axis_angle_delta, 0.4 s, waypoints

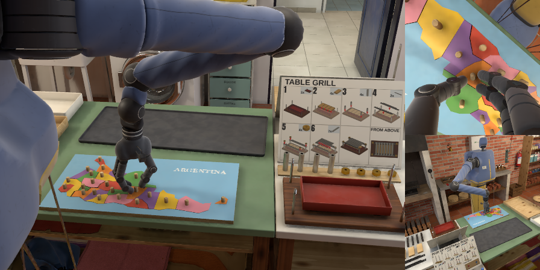R 474 -260 839, -1 5 -100, -46 89 5, 18, tips 0 -22 177, 15 20 178, -15 18 178. Base. Camera -636 -547 1670, 86 5 -50, 5 -100 -2

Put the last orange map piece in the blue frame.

position: 0.0 0.1 1.6; gripper: 1.8; thumb: 0.0 0.1 0.0; index: 0.0 0.0 0.0; middle: 0.0 0.1 0.0
base: 0.0 0.0 0.0
